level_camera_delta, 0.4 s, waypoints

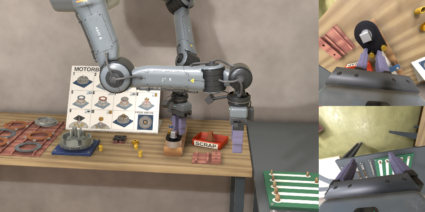R 236 558 1451, 0 100 0, 11 0 99, 94. L 80 690 1928, 0 100 0, -63 0 78, 25. Base. Camera 775, 0 29 96, 100 0 0

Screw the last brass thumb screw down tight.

R500500500 L500465500500482500540 B500500500
